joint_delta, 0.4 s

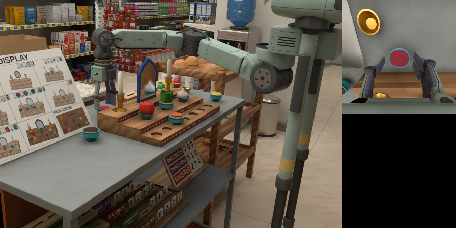R joints 17 102 -92 75 -78 92 58, 791 216 55, -1 0 -100, 0 -100 0, 70. Torso joints 612. Base. Camera -90 1286 475, 46 -83 -31, -87 -50 5

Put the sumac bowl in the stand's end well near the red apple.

R502489492507492487503500 B500500500
